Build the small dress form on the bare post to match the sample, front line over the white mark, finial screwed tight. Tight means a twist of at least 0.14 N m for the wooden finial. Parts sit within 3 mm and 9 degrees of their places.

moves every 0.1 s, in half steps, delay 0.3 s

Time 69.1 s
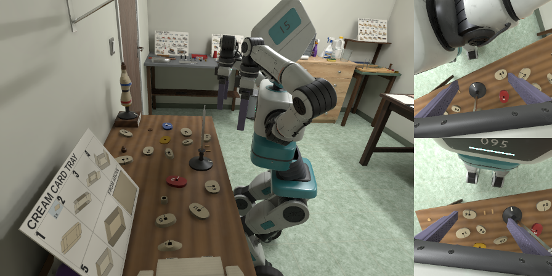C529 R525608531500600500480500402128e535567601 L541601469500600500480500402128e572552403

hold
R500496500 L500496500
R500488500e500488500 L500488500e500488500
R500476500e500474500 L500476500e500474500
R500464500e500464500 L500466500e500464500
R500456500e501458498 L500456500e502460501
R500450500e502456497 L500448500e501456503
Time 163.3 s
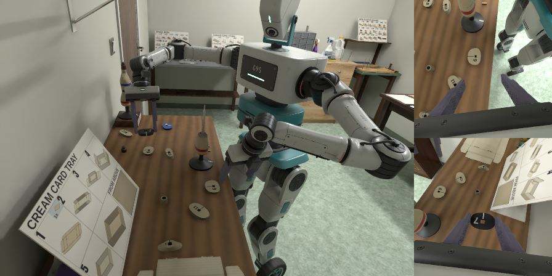C529 R451617469519583448407499464061e466559573 L534635426486592536594500535093e616579383

R562450532501442498500
R561450534501442498500
R560452533501442498500
R554454530501442498500
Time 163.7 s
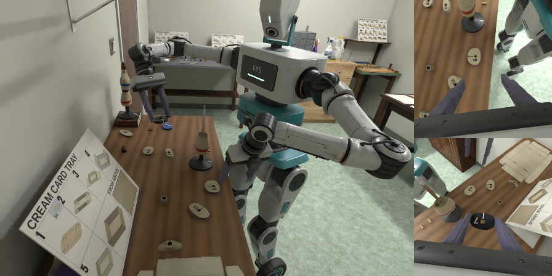C529 R464607474537583459427499432061e466555571 L534635426486592536594500535093e616579383

R550460530503442499500
R546468527502444501500
R538476522500448500500e504480458
R529484517501454498500
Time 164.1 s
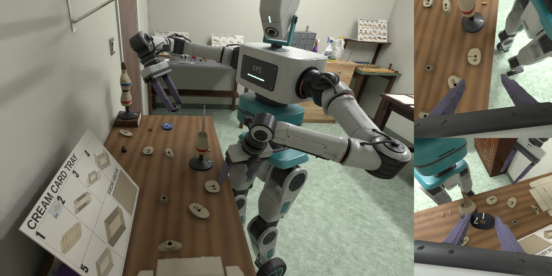C529 R478595482553583482468500405061e466552565 L534635426486592536594500535093e616579383

R519492511501464498500e506484471
R512496507500476500500e505480480
R507498504500488500500e503486490
hold
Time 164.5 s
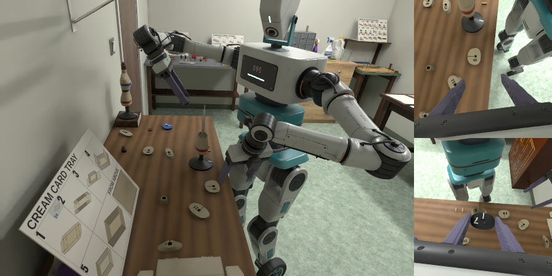C529 R486589487556583501503500400061e466549556 L534635426486592536594500535093e616579383

hold
hold
R516500505
R534500509
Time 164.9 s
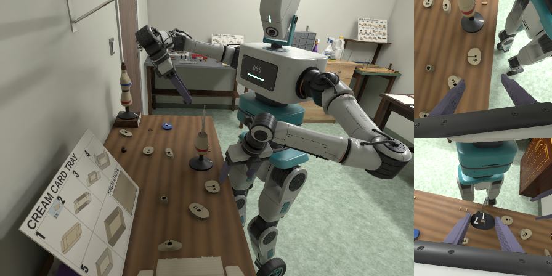C529 R489589488555583511518500402061e467546553 L534635426486592536594500535093e616579383

R549502511
R557504510
R555506509
R546508509
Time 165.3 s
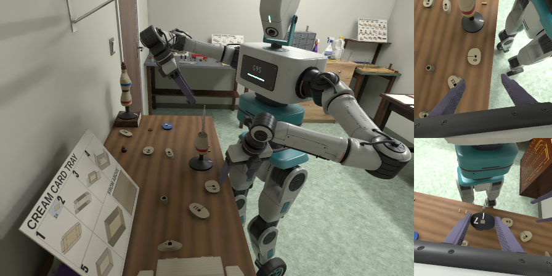C529 R494589489555583510518500402061e467546555 L534635426486592536594500535093e616579383

R531508507
R517510503500502500500e500496507
R506514501
R502516501
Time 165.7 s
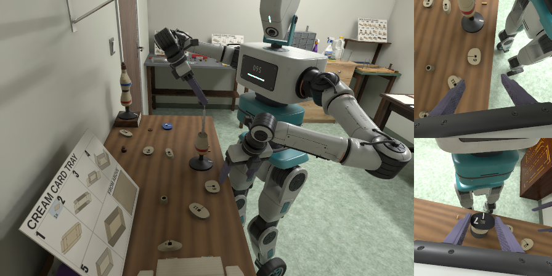C529 R505590491555583510518500402061e467547558 L534635426486592536594500535093e616579383

R500524500
R498528499
R500526500
R500520500
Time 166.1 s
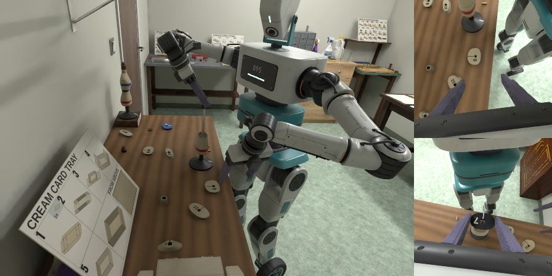C529 R506594491555583510517500402061e467547559 L534635426486592536594500535093e616579383

R500514500
R500510500
hold
hold
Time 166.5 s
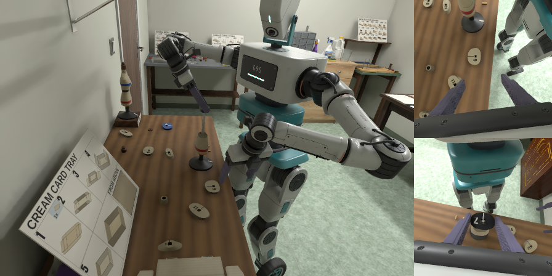C529 R506598491555583510517500402061e466550559 L534635426486592536594500535093e616579383

hold
R500516500
R500534500
R500550500
R499560502
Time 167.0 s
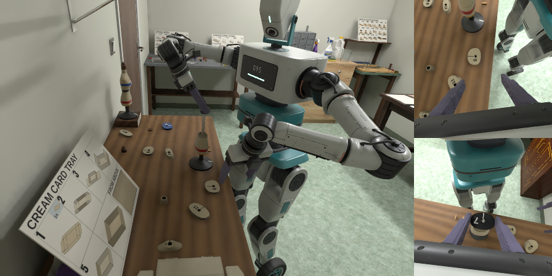C529 R506600491555583510517500402061e466550559 L534635426486592536594500535093e616579383

R499564502e498526503
R499564502e499520497
R500556500
R500544500
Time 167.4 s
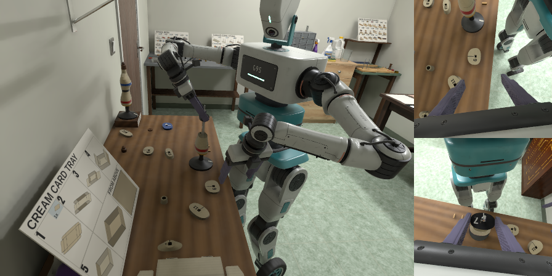C529 R506610491555583510518500402061e465556560 L534635426486592536594500535093e616579383

R499532502
R499526502
R500520500
R500514500
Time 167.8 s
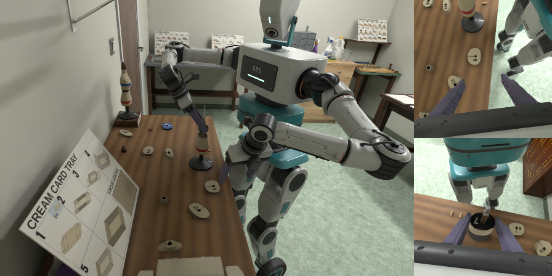C529 R506621491555583510518500402061e465560559 L534635426486592536594500535093e616580383

R499508502
R500504500500500500519
hold
hold
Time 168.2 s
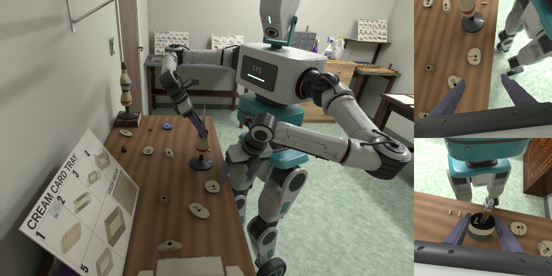C529 R506626491555583510517500402061e465563559 L534635426486592536594500535093e616579383

R500500500
R500500500
hold
hold
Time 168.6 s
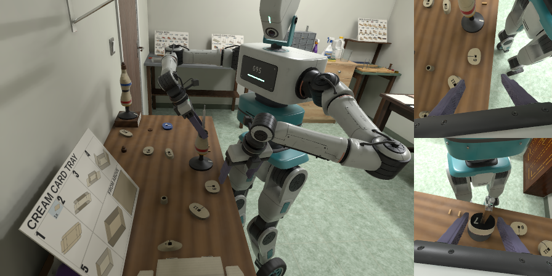C529 R506627491555583510517500402080e465563559 L534635426486592536594500535093e616580383

hold
R475486495
R450474491499500502500
R424478495498500511500
R407492501498502520500
R401516514496504523500
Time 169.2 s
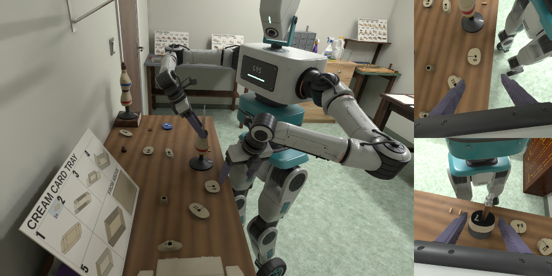C529 R502625491555583510517500402080e465562559 L534635426486592536594500535093e616580383

R404540525495504525500e500492532
R409554532496504526500
R411556533496504526507
R412556534496504526500
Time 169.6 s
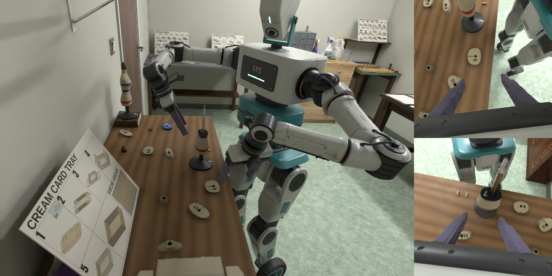C529 R483626492543590507515500401080e465560561 L534635426486592536594500535093e616579383

R411556536496504526500
R411556536497504524500
R413556532497504524500
R425556528496504526500
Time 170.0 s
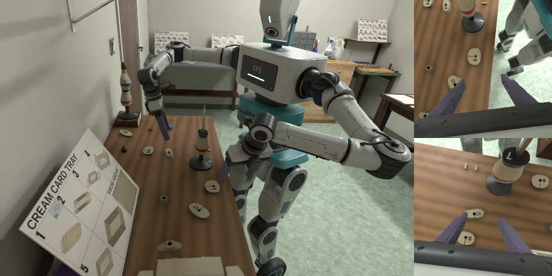C529 R463638500526597503512500401087e466561568 L534635426486592536594500535093e616579383

R440554523497504524500
R461548514498504520500
R478540506499502513500
R493524500
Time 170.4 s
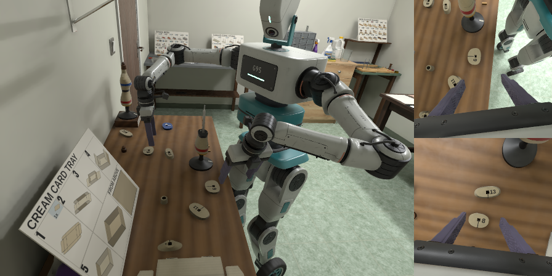C529 R447649507511599501510500400087e466564574 L534635426486592536594500535093e616579383

R498506499498500503500
hold
hold
R500510500500502500500
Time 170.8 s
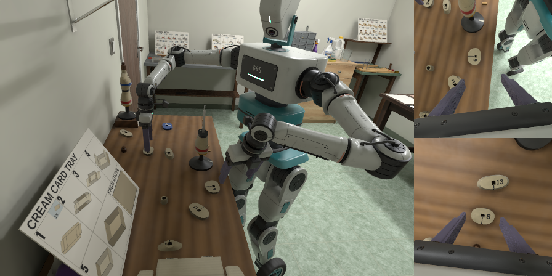C529 R441657508501600500508500400087e467567575 L534635426486592536594500535093e616579383

R500522500502504501500e500502493
R500532500
R500534500500502500500
R499528502
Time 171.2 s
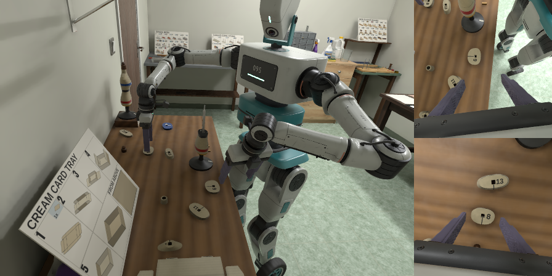C529 R441659509500600500507500400087e467567576 L534635426486592536594500535093e616579383

R500520500
R500514500
R500508500
hold
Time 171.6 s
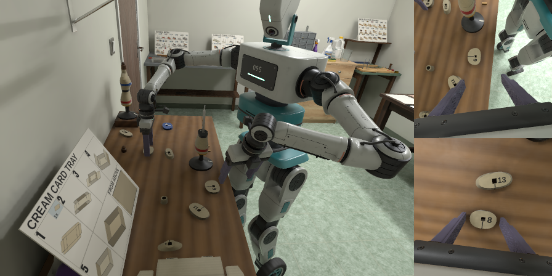C529 R441665509500600500506500400087e467570574 L534635426486592536594500535093e616579383

hold
R500500500500500500460
R500500500500500500460
R500500500500500500460
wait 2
R500500500500500500460
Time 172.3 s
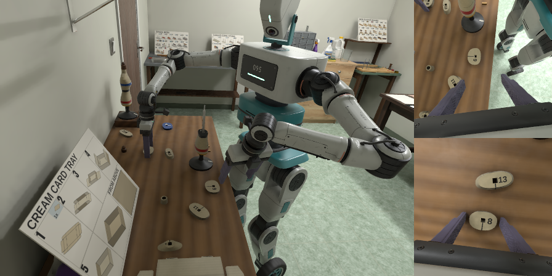C529 R441667509500600500506500400087e467571573 L534635426486592536594500535093e616579383

R500500500500500500490
R500500500500500500490
R500500500500500500490
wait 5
R500478500500508500500
R502454501500518500500
R507442504500532500500
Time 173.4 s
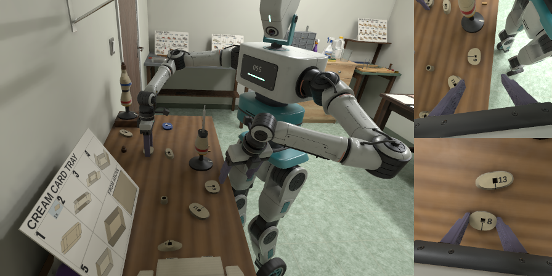C529 R441667509500600500506500400067e467571573 L534635426486592536594500535093e616579383

R513442510501546498500
R518444513501554498500
R525448517500554500500
R532450521500554500500
